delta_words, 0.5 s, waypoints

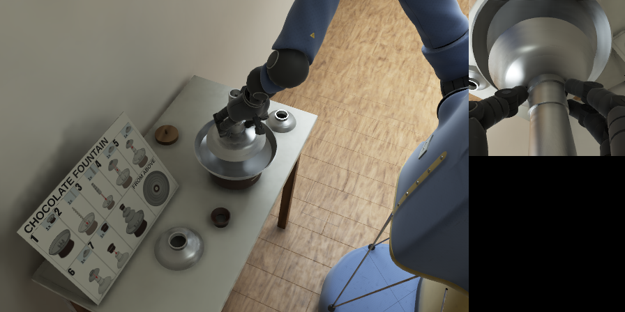R 16 954 894, -21 91 34, -93 -8 -35, 46, tips 0 -36 176, 15 32 178, -15 33 177. Base. Camera 1169, 1 77 63, 100 -1 0

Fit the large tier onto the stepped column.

R down 10 away 1 tipaway 0 close 15t500508498i500495499m500495499 B500500500
